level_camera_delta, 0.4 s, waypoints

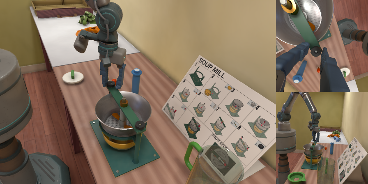R -86 439 632, -5 100 2, -97 -6 24, 39. Camera 1413, 5 60 80, 100 -8 0

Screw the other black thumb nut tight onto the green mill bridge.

R504500485500390500500
